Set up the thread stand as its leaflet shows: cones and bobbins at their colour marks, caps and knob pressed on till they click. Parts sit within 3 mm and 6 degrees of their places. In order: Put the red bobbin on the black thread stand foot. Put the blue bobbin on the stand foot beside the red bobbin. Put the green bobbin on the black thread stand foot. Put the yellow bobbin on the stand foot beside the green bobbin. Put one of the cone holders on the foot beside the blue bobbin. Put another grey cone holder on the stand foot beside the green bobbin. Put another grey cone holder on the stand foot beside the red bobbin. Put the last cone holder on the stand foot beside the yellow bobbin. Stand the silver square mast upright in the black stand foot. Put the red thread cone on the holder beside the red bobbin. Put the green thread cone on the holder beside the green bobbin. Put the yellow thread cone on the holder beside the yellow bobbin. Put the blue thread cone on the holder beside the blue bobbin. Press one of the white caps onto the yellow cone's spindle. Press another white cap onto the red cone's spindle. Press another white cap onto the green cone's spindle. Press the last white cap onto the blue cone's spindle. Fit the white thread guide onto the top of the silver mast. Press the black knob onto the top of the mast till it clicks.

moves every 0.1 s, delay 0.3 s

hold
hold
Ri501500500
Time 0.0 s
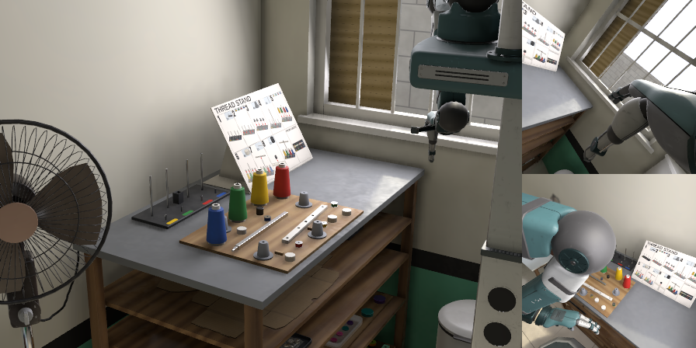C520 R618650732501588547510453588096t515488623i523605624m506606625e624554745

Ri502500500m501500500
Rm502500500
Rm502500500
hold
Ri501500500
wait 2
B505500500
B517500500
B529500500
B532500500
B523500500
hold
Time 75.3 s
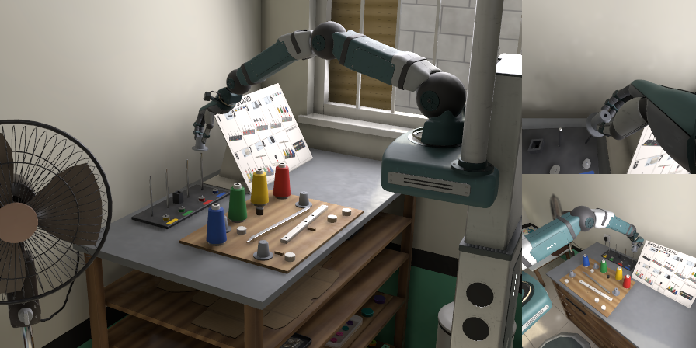C520 R454664790473595486455500589019t515529624i524564625m506563625e545577720

Rt501516495i499491497m500493497
Rt501517495i499490497
hold
hold
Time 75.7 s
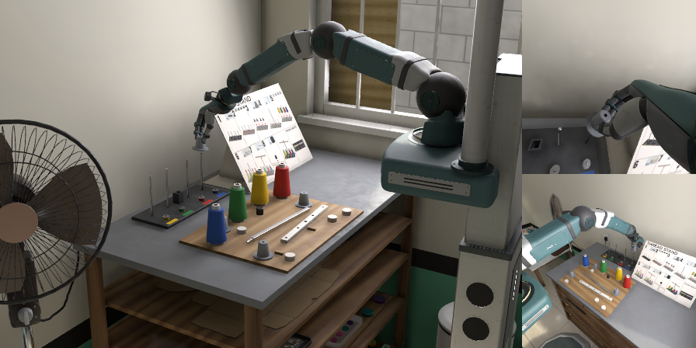C520 R454664789473595487455500589019t516529624i523565625m507563625e545577720

R500501500502497498500
R499502499504494497500
R499504499505493496500
R500506499504493496500
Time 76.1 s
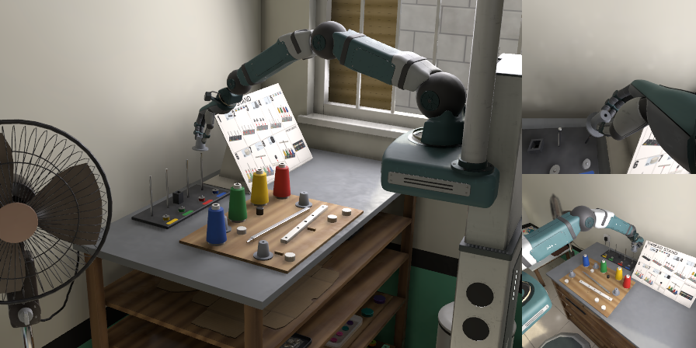C520 R454664789473595487454499589019t515530624i524564625m507563625e545577720

R500508500
R500513500501498499500
R500523500
R500532500
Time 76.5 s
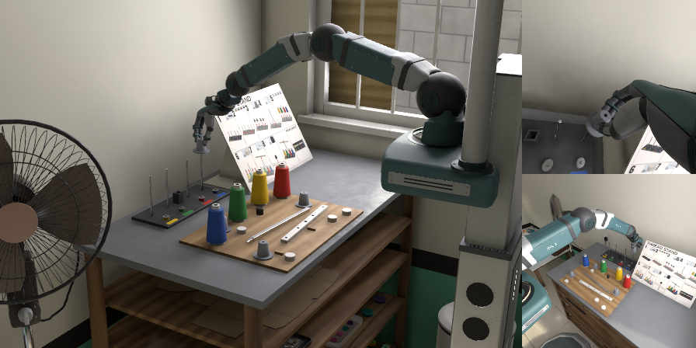C520 R454666789479597490445497584019t515530624i524564625m507563625e544578720

R500539500
R500542500
R500544500
R500540500
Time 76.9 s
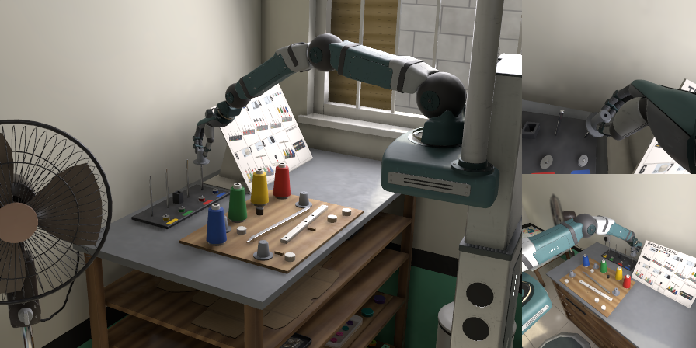C520 R454677789480598491445497583019t515530624i524564625m507563625e543585721

R500532500
R500521500
R501510500
hold
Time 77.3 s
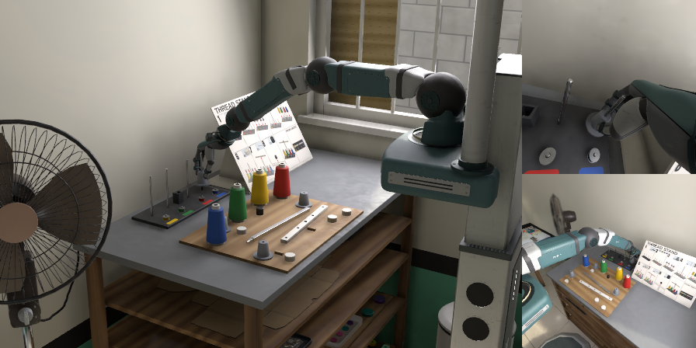C520 R454694789480598490445497583019t515530624i524564625m507563625e542600722

hold
hold
Rt501509498i499495499m499496499
Rt500502500i500499500m500499500
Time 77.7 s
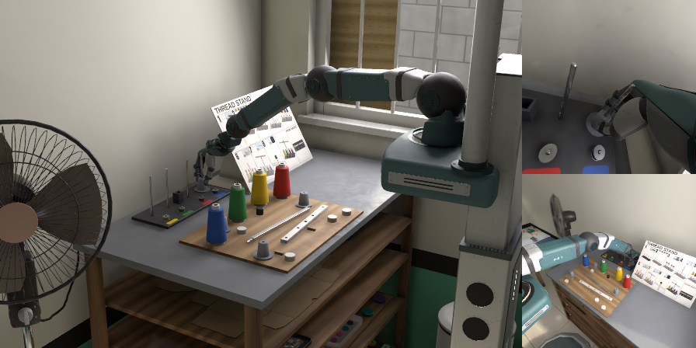C520 R454698789480598491445497583019t515530624i524564625m507563625e542606722

Rt500498500i500502500m500502500
Rt500496500i500503500m501504500
Rt500495500i500505500m500507500
Rt500495500i500505500m500506500
Rt500497500i500502500
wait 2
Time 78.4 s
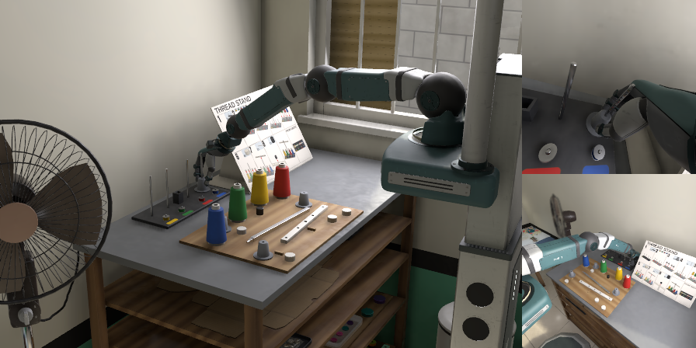C520 R454698789480598491445497583027t515525624i524568625m507567625e542605722

hold
R500490500
R500478500
R500464499
R501454498
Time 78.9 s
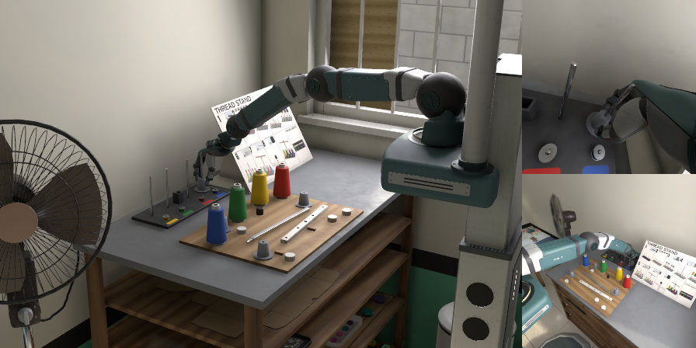C520 R454698789480598491445497583033t515523624i524570625m507571625e542605722

R502448493i500501500
R505449487
R510456476499499500500
R514465465499498500500
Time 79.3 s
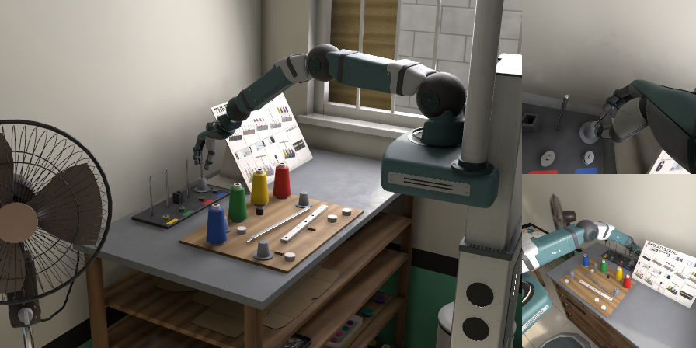C520 R454682789480597491445496583033t515523624i524570625m507571625e542591722

R517478457499497500500
R519490452498497499500
R520501450498497499500
R519508450498497500500
